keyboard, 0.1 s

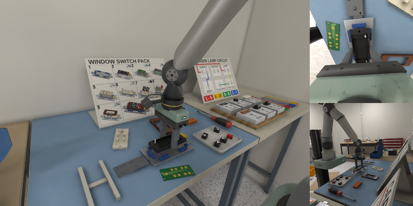R 62 301 448, 0 100 1, -56 0 83, 49. Camera 346, 2 36 93, 100 -6 0

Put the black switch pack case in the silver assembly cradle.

> d1 f2 s1 x8
